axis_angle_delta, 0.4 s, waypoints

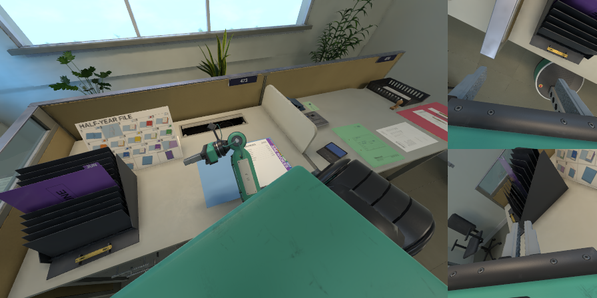R 479 -113 238, 31 91 -28, 73 -42 -55, 8. L 481 538 433, 0 0 -100, 0 -100 0, 110. Base. Head -34 50. Camera 117 -41 720, 53 -36 -77, -56 -83 0

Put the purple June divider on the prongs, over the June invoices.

right position: 7.4 12.6 3.5; rotation: -0.58 -0.42 0.70 23.2; gripper: 0.9
left position: 0.0 0.0 0.0; rotation: 0.71 -0.52 0.47 0.1
base: 0.0 0.0 0.0
